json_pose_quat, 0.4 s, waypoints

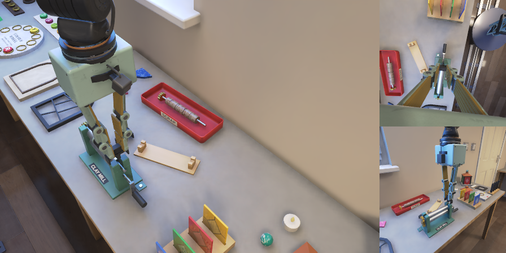R 568 367 166, 0 0 -100, -100 0 0, 22. Camera 390 -100 702, 45 53 -72, 76 -65 0
{"arm": {"position": [0.568, 0.367, 0.166], "rotation": [0.000, 0.708, -0.706, 0.001], "gripper": 0.022}}

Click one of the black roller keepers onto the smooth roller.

{"arm": {"position": [0.568, 0.367, 0.149], "rotation": [0.002, 0.710, -0.704, 0.000], "gripper": 0.001}}
